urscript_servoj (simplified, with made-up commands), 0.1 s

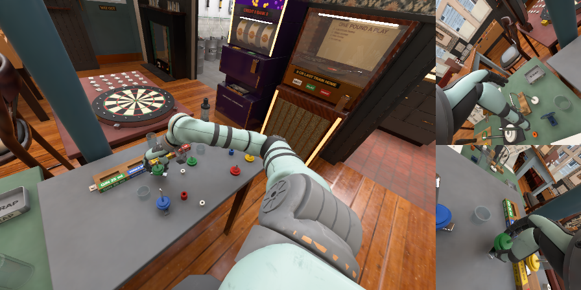R joints 29 65 -19 117 90 -77 24, 467 -257 54, 0 -1 -100, 77 64 -1, 35, tips 13 15 104, 18 63 105, 3 63 105. L joints 97 75 -61 113 109 -101 93, 516 205 284, 0 0 -100, -100 0 0, 81, tips 13 10 103, 18 -89 104, 3 -90 105. Torso joints 233. Base. Head -52 37. Camera 118 -70 514, 40 -63 -67, -78 -61 11
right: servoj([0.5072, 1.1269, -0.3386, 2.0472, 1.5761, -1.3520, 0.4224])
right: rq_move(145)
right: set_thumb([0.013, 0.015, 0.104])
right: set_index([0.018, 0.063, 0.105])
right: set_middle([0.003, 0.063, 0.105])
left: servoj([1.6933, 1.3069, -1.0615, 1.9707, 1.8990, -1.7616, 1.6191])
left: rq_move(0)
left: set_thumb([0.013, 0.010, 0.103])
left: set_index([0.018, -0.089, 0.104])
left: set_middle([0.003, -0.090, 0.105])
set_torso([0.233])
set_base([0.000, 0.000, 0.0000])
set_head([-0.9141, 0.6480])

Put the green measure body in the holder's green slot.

right: servoj([0.6078, 1.0901, -0.3803, 1.9915, 1.6431, -1.3884, 0.3238])
right: rq_move(192)
right: set_thumb([0.014, 0.034, 0.100])
right: set_index([0.017, 0.051, 0.103])
right: set_middle([0.003, 0.056, 0.103])
left: servoj([1.6928, 1.3066, -1.0615, 1.9696, 1.8988, -1.7610, 1.6180])
set_base([0.000, 0.000, -0.0001])
